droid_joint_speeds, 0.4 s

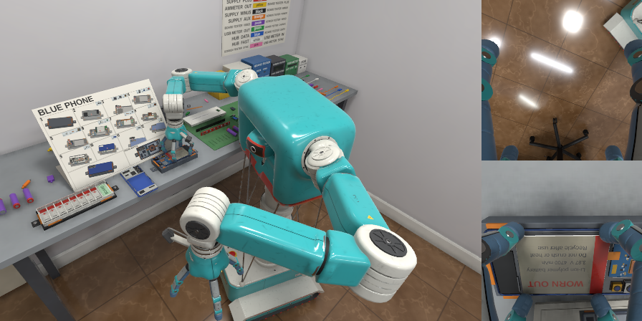R joints 64 61 -54 127 84 -97 101, 374 -220 40, 1 0 -100, 91 -40 1, 86, tips 0 -50 124, 50 0 123, 0 49 123, -50 0 123. L joints 71 90 -51 108 -78 97 -53, 423 413 155, 0 0 -100, 0 -100 0, 126, tips 0 73 123, 73 0 123, 0 -73 123, -73 0 123. Torso joints 323. Base. Camera 500 718 729, -31 -72 -62, -93 36 6

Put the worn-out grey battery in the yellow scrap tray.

[-0.02, 0.00, -0.02, 0.00, -0.03, 0.02, -0.01, 0.32, 0.000, 0.000, 0.000, 0.000, 0.000, 0.000, 0.000, 0.000, 0.000, 0.000, 0.000, 0.000, 0.00, 0.00, 0.00, 0.00, 0.00, 0.00, 0.00, 0.00, 0.000, 0.000, 0.000, 0.000, 0.000, 0.000, 0.000, 0.000, 0.000, 0.000, 0.000, 0.000, 0.000, 0.000, 0.000, 0.000]
